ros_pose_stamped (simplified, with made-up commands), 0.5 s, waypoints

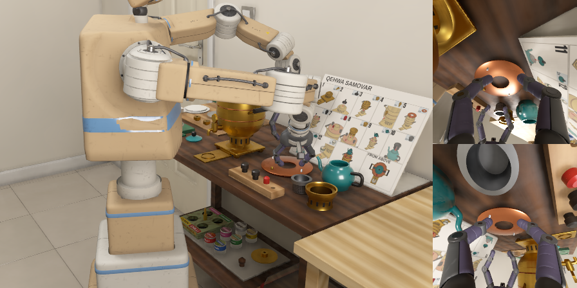R 460 30 839, 9 49 -87, -98 17 0, 44, tips 0 -30 146, 0 30 147. L 498 205 862, -4 -26 -96, 100 0 -4, 44, tips 0 31 146, 0 -30 147. Base. Camera 4 -1271 1392, 16 93 -34, 99 -17 1
right_pose: {position: {x: 0.4602, y: 0.0296, z: 0.8393}, orientation: {x: -0.621, y: 0.740, z: 0.163, w: 0.197}}
right_gripper: {position: 0.0438}
right_thumb: {thumb_x: 0.0000, thumb_y: -0.0304, thumb_z: 0.1457}
right_index: {index_x: 0.0000, index_y: 0.0300, index_z: 0.1467}
left_pose: {position: {x: 0.4981, y: 0.2051, z: 0.8623}, orientation: {x: 0.700, y: 0.701, z: -0.109, w: 0.080}}
left_gripper: {position: 0.0436}
left_thumb: {thumb_x: 0.0000, thumb_y: 0.0306, thumb_z: 0.1463}
left_index: {index_x: 0.0000, index_y: -0.0296, index_z: 0.1466}
base: {forward: 0.0000, left: 0.0000, turn_left: 0.000}

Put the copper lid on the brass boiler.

right_pose: {position: {x: 0.4599, y: 0.0294, z: 0.8390}, orientation: {x: -0.621, y: 0.740, z: 0.163, w: 0.199}}
right_gripper: {position: 0.0440}
right_thumb: {thumb_x: 0.0000, thumb_y: -0.0313, thumb_z: 0.1456}
right_index: {index_x: 0.0000, index_y: 0.0301, index_z: 0.1466}
left_pose: {position: {x: 0.4901, y: 0.2121, z: 0.8393}, orientation: {x: 0.761, y: 0.637, z: -0.095, w: 0.079}}
left_gripper: {position: 0.0433}
left_thumb: {thumb_x: 0.0000, thumb_y: 0.0304, thumb_z: 0.1465}
left_index: {index_x: 0.0000, index_y: -0.0299, index_z: 0.1467}
base: {forward: 0.0001, left: -0.0001, turn_left: 0.000}
